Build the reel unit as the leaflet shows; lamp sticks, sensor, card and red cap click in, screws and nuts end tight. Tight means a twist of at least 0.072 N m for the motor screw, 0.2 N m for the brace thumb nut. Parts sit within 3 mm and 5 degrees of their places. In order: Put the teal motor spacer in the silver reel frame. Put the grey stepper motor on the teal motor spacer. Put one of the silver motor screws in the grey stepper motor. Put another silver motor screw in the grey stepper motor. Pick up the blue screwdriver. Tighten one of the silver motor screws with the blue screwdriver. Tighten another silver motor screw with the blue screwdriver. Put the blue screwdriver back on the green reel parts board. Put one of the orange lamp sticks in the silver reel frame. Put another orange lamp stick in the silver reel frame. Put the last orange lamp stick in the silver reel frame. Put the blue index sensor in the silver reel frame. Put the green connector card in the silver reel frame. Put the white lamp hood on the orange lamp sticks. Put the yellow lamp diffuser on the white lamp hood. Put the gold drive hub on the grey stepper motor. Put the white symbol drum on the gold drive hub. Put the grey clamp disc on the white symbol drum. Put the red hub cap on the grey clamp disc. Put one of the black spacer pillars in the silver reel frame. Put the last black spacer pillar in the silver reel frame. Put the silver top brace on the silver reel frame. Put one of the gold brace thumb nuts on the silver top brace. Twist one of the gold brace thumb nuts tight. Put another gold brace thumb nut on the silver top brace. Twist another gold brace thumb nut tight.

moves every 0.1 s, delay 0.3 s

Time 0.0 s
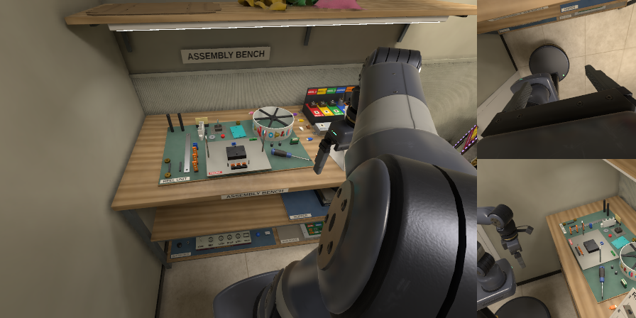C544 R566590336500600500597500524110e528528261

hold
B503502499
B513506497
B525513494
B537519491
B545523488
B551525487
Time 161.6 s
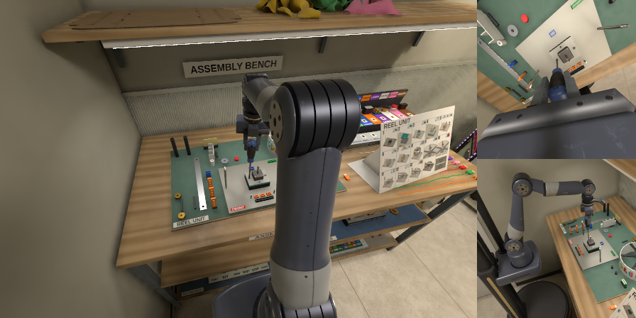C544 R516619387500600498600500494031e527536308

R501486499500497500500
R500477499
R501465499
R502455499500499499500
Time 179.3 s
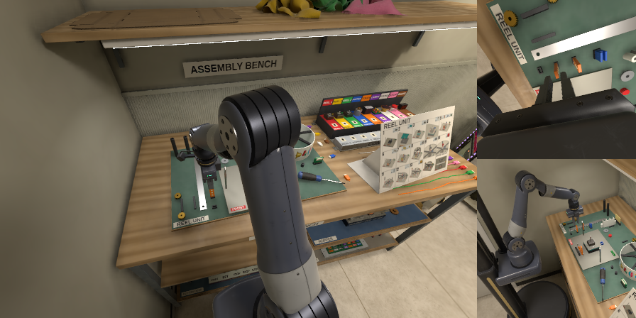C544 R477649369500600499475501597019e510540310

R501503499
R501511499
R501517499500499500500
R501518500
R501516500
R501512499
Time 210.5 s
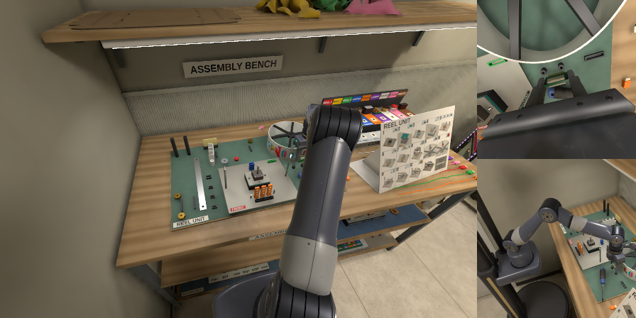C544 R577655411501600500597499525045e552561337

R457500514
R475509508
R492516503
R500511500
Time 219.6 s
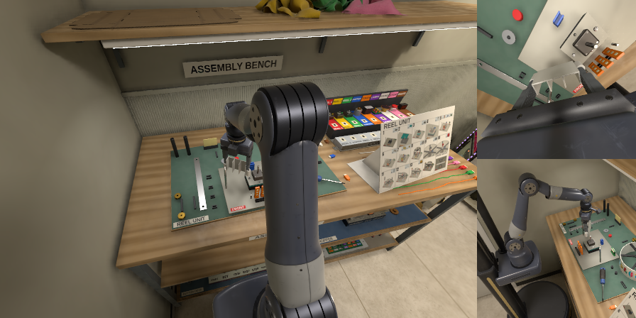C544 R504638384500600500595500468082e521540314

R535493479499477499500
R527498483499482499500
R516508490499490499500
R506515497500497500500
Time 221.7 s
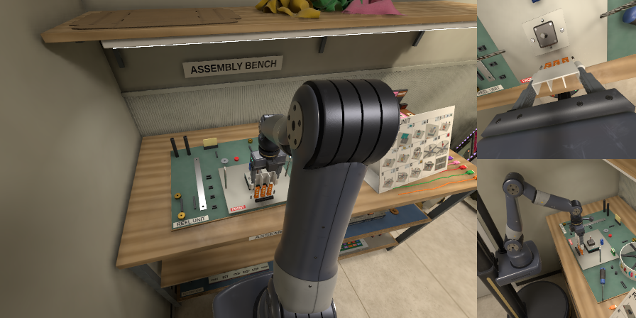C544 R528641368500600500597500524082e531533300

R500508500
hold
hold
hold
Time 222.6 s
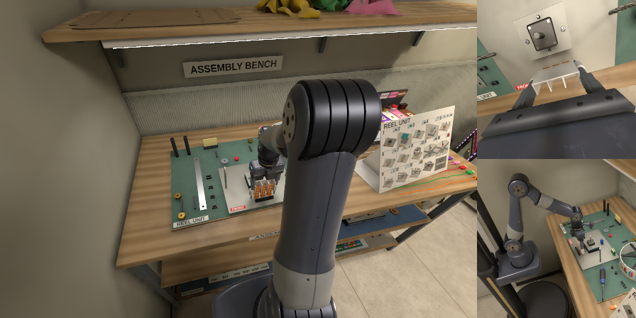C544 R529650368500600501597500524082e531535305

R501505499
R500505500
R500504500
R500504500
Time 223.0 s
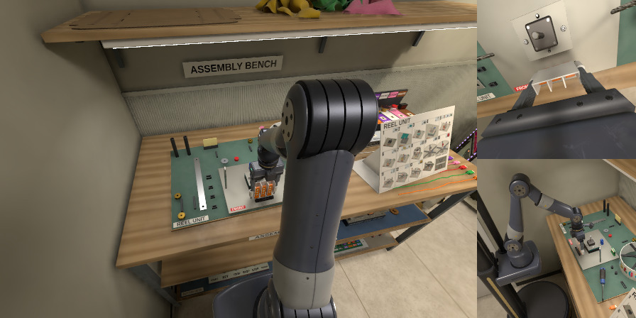C544 R528652368500600501597500524082e531535306

R500504499
R500504499
R500505500
R501505500
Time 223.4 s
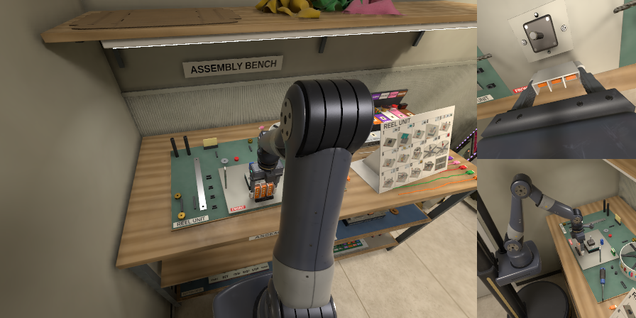C544 R528654368500600501597499524082e531536308

R501504500
R500504499
R500504499
R500503499
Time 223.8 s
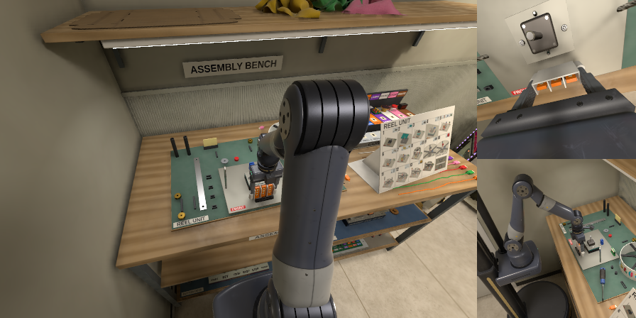C544 R528656368500600501597500524082e531537309

R500503499499500500500
R501500500500500500500
hold
hold
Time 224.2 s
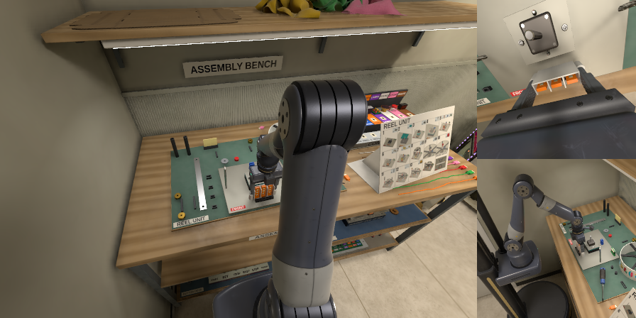C544 R528657368501600501597499524082e531537310

hold
hold
hold
R500500499500500500510
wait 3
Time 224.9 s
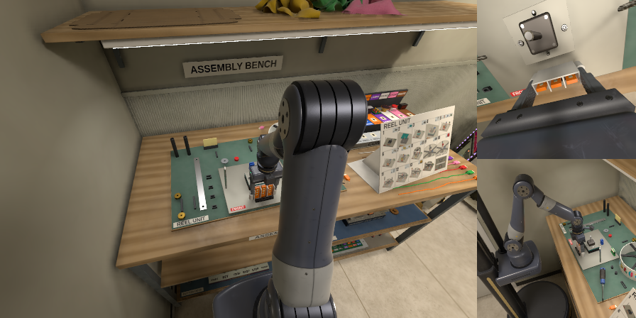C544 R529657368501600501597499524082e531537310

hold
hold
R501489500
R500476500
R500463500
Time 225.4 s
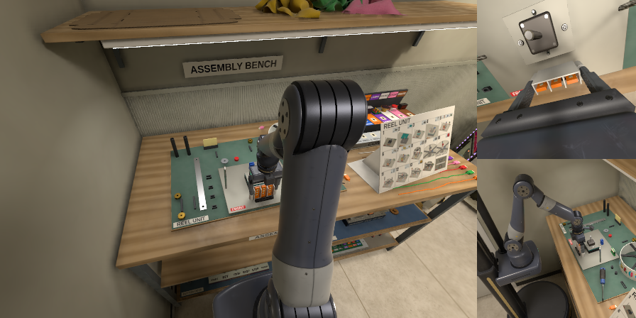C544 R528657368501600501597499524092e531537310

R498457502
R488462515501500501500
R476474530503500501491
R468489541505500501500
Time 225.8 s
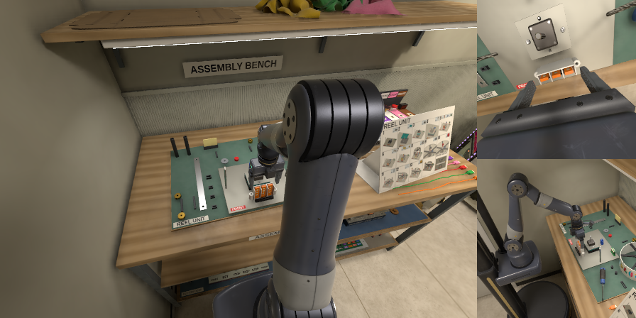C544 R528645369501600501597499524092e531534304

R465500544506500502500
R464505546506500502500
R463505546506500502500
R463505547506500502500
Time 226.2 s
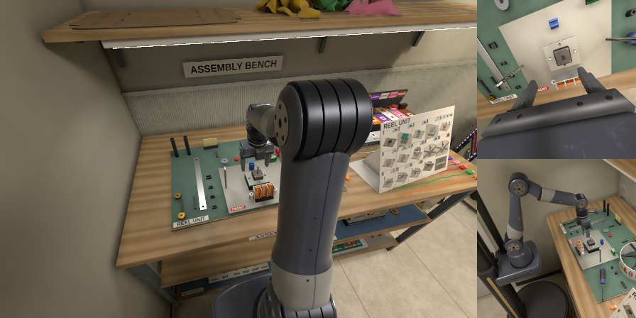C544 R517636382500600506597499524083e528535305

R463505547507500502500
R463505547507500502500
R463504547507500502500
R464504547507500502500
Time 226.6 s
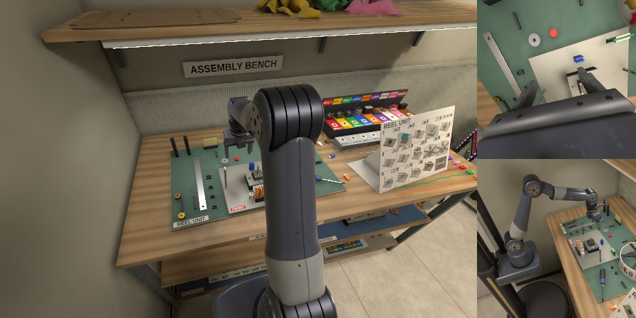C544 R502638403497599514597499524083e522543318

R463504547507499502500
R464504546506499502500
R464505546506500502500
R468510541506500502500
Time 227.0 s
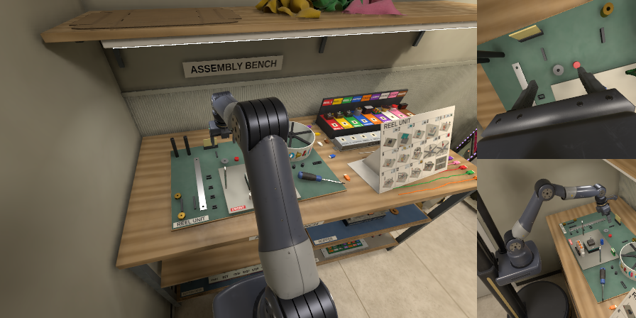C544 R485640423495597523597499524083e513555331

R474515533506500502500
R486518520
R495518507
R500511501
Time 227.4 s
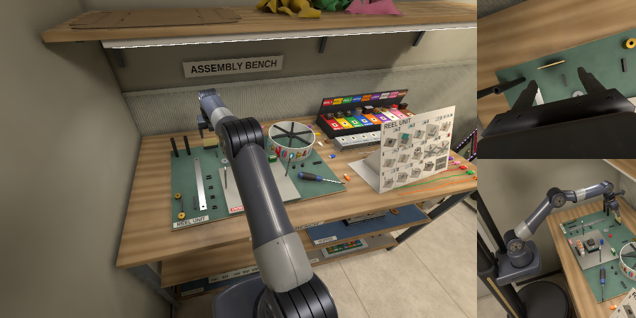C544 R471643441493595531597499525083e505574343

hold
hold
hold
hold
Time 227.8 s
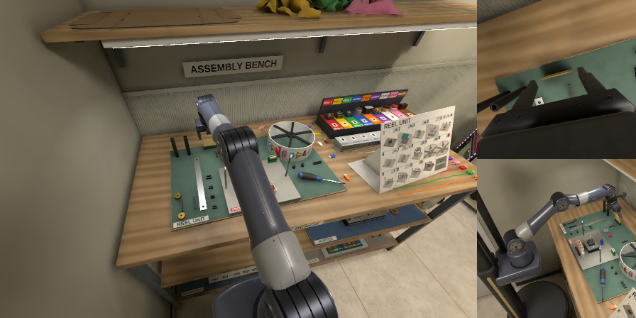C544 R468650445492594533597500524083e502583347

hold
hold
R502499499
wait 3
R500509499500502500500
R500518499500503500500
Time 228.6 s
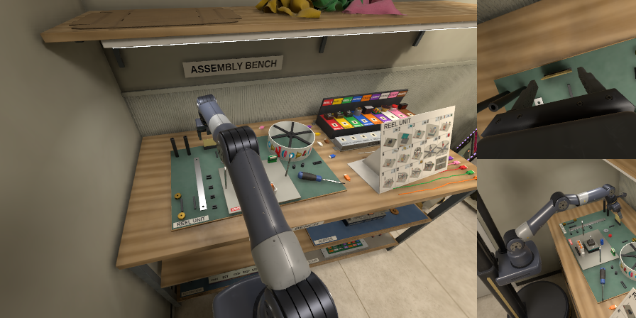C544 R468650445492594533597500524083e503582347

R500519499
R500512499
R501507499
R501502499
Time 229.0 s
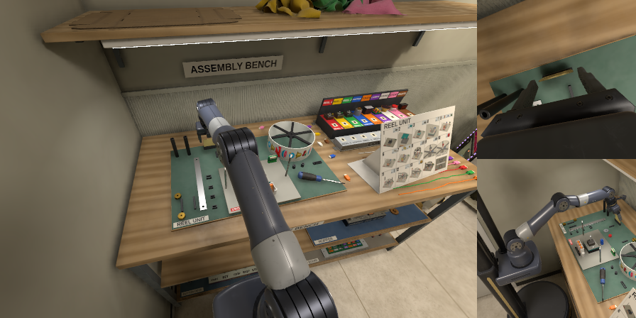C544 R468655445493594533598499522083e502584348

hold
R501498499500500500475
hold
hold
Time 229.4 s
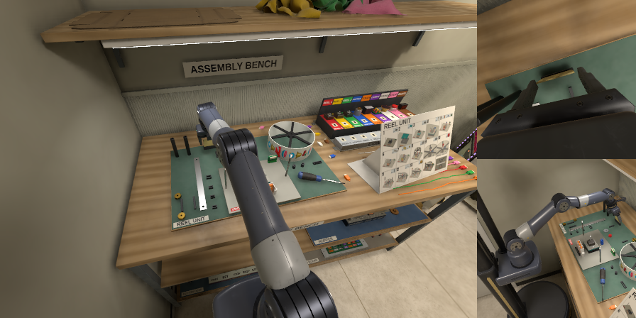C544 R468658445493594533598499522083e502585348

hold
hold
hold
R501490499
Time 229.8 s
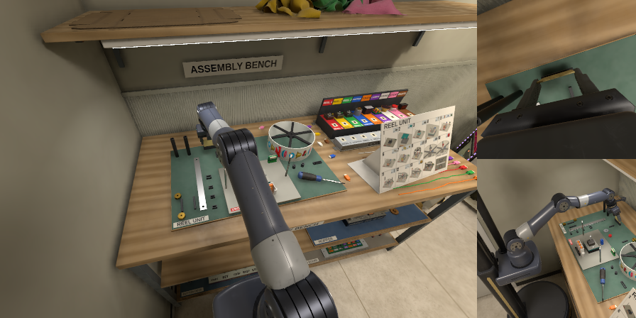C544 R468657445493594533598499522069e502585348

R501479498
R505470491
R510468482
R517474467
R522484455
R525488449
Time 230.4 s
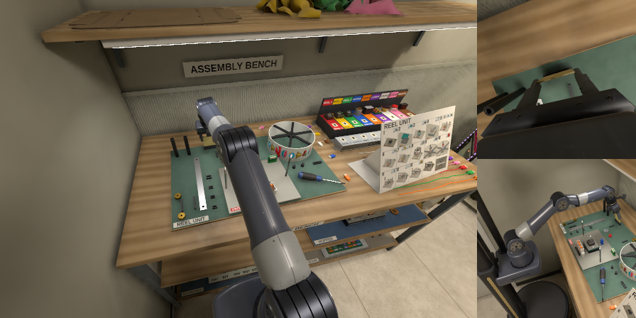C544 R469651443493594533598499522069e503580346

R528489445
R530489444499499500500
R531489446
R533489449
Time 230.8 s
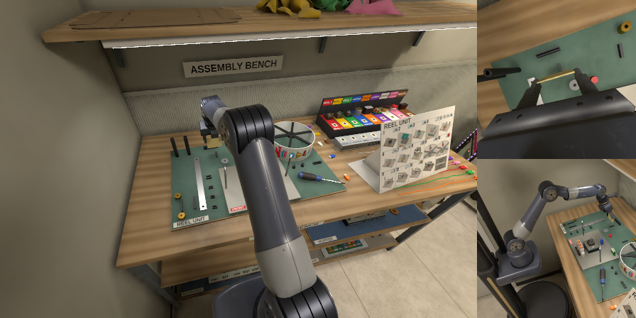C544 R477642427493594534598499522069e509558333

R536489450
R539489452
R541488452
R543488455499499500500
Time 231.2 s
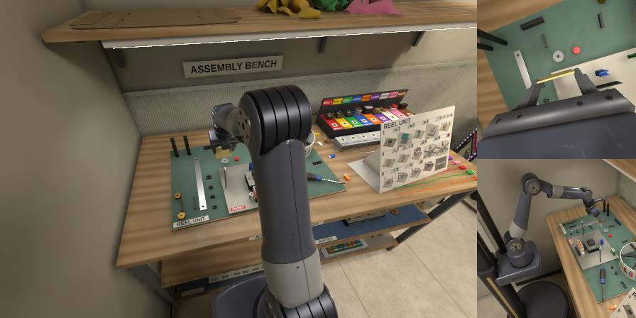C544 R490637404492594534597500523069e518541314

R544489458
R545490459
R545490459
R539497465
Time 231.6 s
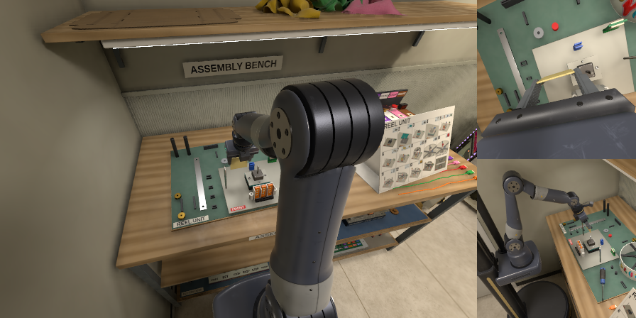C544 R507632384492594533597500524069e527531295

R533507472
R520516484
R508520494
R502515500
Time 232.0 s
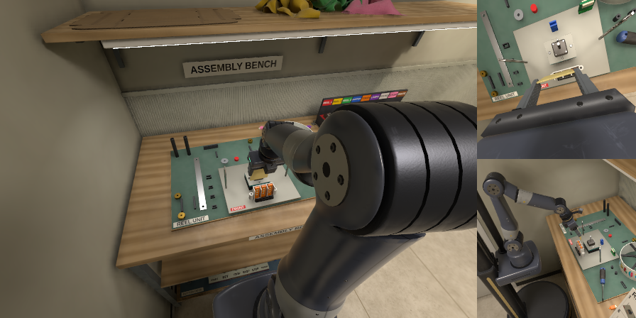C544 R525629367491594533597500524069e533528277

hold
hold
hold
R500500500
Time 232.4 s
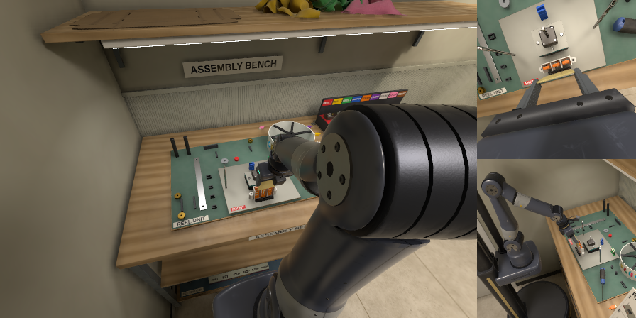C544 R530636362492594533597500524069e533528277

hold
R500505499
R500512499
R501520499500501500500
R501525499
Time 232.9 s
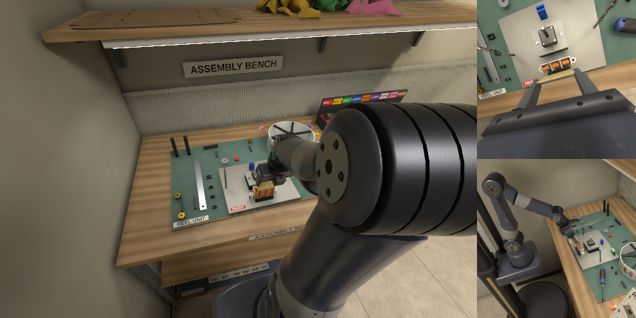C544 R530637362492594533597500524069e533528278

R500524500
R500520500
R501512500
R501504500
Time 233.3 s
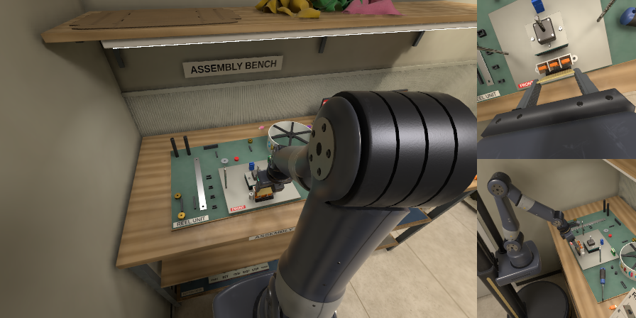C544 R530646362492594533597500523069e533529284

hold
hold
hold
hold
R500500500
